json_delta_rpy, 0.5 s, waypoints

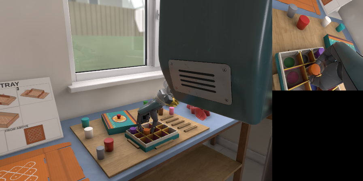R 417 -110 56, 1 1 -100, 71 71 1, 18, tips 14 24 125, 15 68 126, 6 45 63, -10 43 56, -22 42 51. Base. Camera -124 330 422, 78 -56 -26, -58 -81 -1

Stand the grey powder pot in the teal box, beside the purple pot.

{"arm": {"position": {"x": 0.0, "y": 32.6, "z": 23.5}, "grip": 0.26, "thumb": {"thumb_x": 1.0, "thumb_y": -4.8, "thumb_z": 0.0}, "index": {"index_x": 0.0, "index_y": 5.6, "index_z": 0.0}, "middle": {"middle_x": 0.0, "middle_y": -1.0, "middle_z": 10.9}, "ring": {"ring_x": 0.1, "ring_y": -2.5, "ring_z": 9.9}, "little": {"little_x": 0.8, "little_y": -2.5, "little_z": 7.1}}}
